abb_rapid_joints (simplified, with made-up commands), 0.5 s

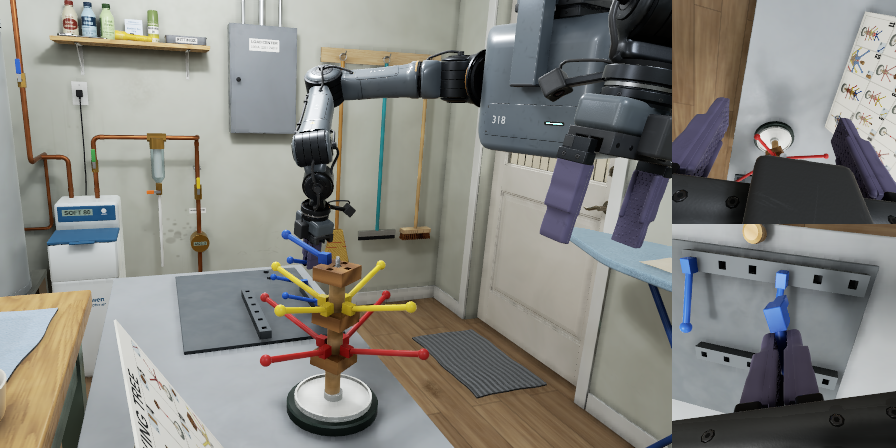R joints 86 49 -116 106 -74 -15 144, 401 -333 160, -5 -21 -98, -6 98 -20, 8. L joints 135 55 -137 94 -72 24 -155, 521 413 434, 12 -9 -99, 98 -15 13, 94. Torso joints 781. Base. Camera 996 672 550, -54 -81 -24, -84 54 4
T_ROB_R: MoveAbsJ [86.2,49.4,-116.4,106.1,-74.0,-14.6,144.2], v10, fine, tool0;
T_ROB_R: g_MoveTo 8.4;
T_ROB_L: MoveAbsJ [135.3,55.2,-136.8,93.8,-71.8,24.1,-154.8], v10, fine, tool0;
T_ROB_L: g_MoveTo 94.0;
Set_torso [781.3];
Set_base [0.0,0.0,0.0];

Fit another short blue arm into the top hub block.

T_ROB_R: MoveAbsJ [96.2,35.5,-119.1,111.7,-74.4,-11.0,134.8], v300, fine, tool0;
T_ROB_R: g_MoveTo 0.0;
T_ROB_L: MoveAbsJ [135.5,55.1,-136.8,93.7,-71.9,24.2,-154.9], v10, fine, tool0;
Set_torso [779.4];
Set_base [0.1,-0.2,0.0];
